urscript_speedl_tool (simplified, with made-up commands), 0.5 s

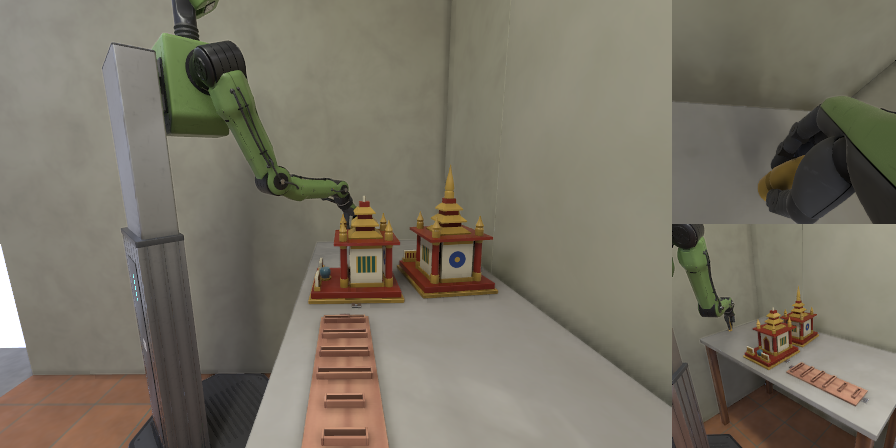R 61 283 1252, 0 100 0, 67 0 74, 16, tips 15 32 123, 23 63 125, 6 62 125, -10 42 57. Base. Camera 354, -1 19 98, 100 3 0

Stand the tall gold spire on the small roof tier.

speedl(in_tool([-0.045, -0.010, -0.208, -0.01, 0.03, 0.12]), a=5)
rq_move(251)
set_thumb([0.000, 0.000, 0.000])
set_index([0.000, 0.000, 0.000])
set_middle([0.000, 0.000, 0.000])
set_ring([0.000, 0.002, -0.002])
set_base([0.000, 0.000, 0.000])
